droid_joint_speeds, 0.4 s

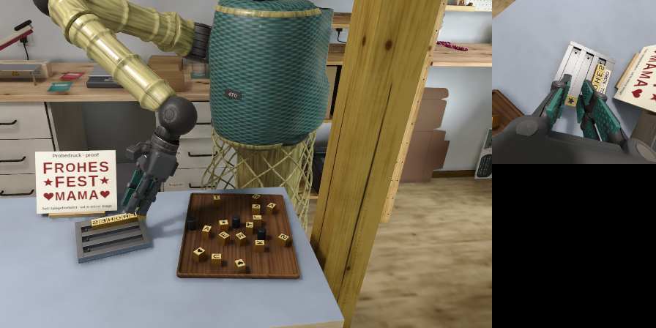R joints 112 16 61 111 -103 -78 -52, 709 35 938, 43 -25 -87, -52 -85 -1, 21. Torso joints 631. Base. Camera 1269 606 1460, -79 -40 -47, -48 88 4

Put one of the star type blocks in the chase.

[-0.04, 0.02, -0.05, -0.02, -0.01, -0.04, 0.15, 1.00, 0.002, 0.000, 0.000, 0.000]
